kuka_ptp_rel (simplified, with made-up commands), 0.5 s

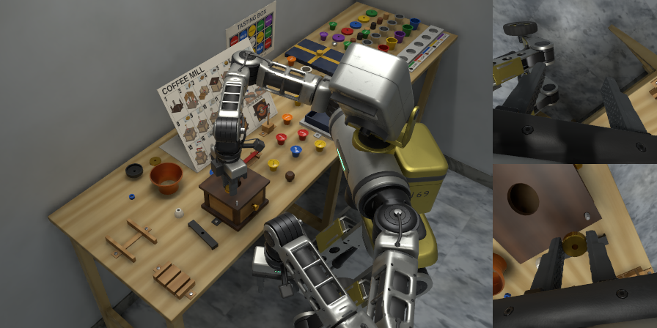R joints 99 31 -90 110 -81 92 -127, 383 -80 161, -1 -1 -100, -44 90 0, 26. L joints 83 72 -65 134 -78 105 138, 302 260 184, 0 0 -100, 97 -26 0, 63. Torso joints 326. Base. Camera 430 829 1140, -7 -71 -70, -99 10 0

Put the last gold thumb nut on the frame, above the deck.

R: PTP_REL {A1 -2.17, A2 -4.52, A3 -1.06, A4 -2.83, A5 -2.26, A6 -1.29, A7 -5.55}
R: GRIP(0.0)
L: PTP_REL {A1 -0.01, A2 0.03, A3 0.00, A4 -0.03, A5 0.00, A6 -0.01, A7 -0.06}
